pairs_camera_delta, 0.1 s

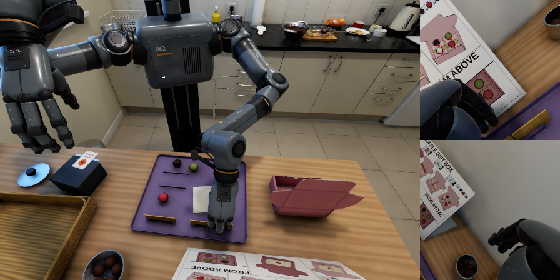R -277 -36 369, 1 69 73, 27 70 -66, 96, tips 17 -13 122, 29 106 123, 6 107 125, -18 107 121. L 19 221 543, 1 68 73, 11 -73 68, 26, tips 17 -25 124, 25 -66 125, 6 -68 125, -13 -41 67. Camera 1481, -1 -69 -73

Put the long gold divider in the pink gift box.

R: position x=+0 y=+0 z=+0 | L: position x=-2 y=+5 z=+1 rotation rx=-0.3 ry=+0.0 rz=+0.2 grip=-14 thumb thumb_x=+1 thumb_y=-13 thumb_z=-3 index index_x=-1 index_y=+7 index_z=-2 middle middle_x=+0 middle_y=+6 middle_z=-2 ring ring_x=+0 ring_y=+0 ring_z=-3
